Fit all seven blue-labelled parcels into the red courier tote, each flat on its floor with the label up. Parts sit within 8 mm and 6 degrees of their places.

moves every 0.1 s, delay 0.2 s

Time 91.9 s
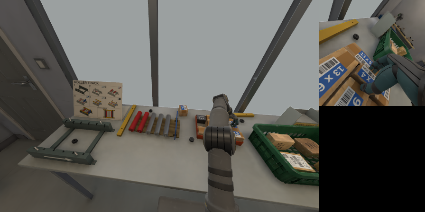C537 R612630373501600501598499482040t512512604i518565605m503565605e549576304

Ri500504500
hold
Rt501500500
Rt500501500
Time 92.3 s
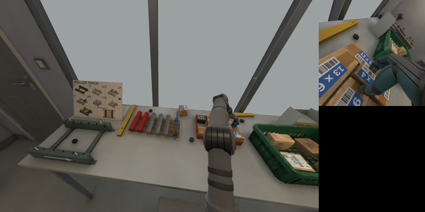C537 R612630373501600501598499482048t513508604i518570605m503569605e549576304

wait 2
R500491500
R500483501500499500500
R498474503502496500500
R496472506505491500500t500498500i500503500m500503500
R492477510508486499500t500492500i500508500m500509500
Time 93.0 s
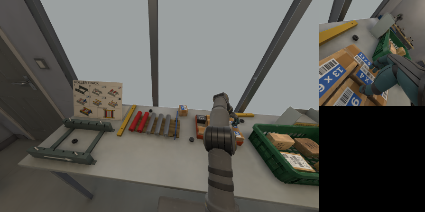C537 R611626373501600501599499483048t512509604i518570605m503569605e550575304

R490484513510482498500t500487500i500513500m500514500
R488491515511479496500t500483499i500513500m500517500
R487493516511478495500t500487498i500510499m500513499
R487494516511478495500i500507498
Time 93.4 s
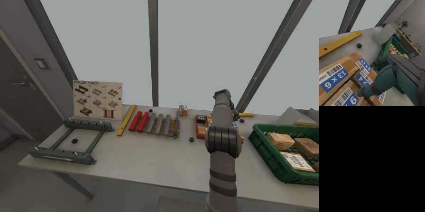C537 R609620377502599511600498500074t512496605i518583606m503583606e548569298

R486494517510478494500
R487494517509478493500
R486494517508478491500
R486493517507478490500
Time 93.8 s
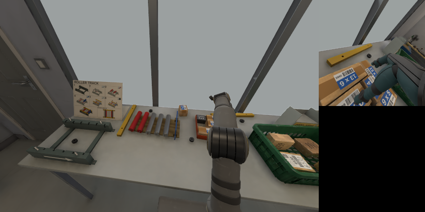C537 R604618383504597523597490524081t512490603i518586605m503590605e545564293

R486494517505478489500
R486494518504479489500
R487495517502480489500
R489495515501483490500
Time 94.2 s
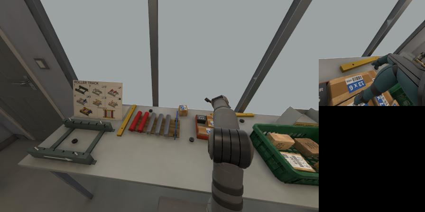C537 R601616388508595530588479543081t512489603i518586605m503590605e544562290

R492497511500487492500
R495498507500492495500
R498499503
hold
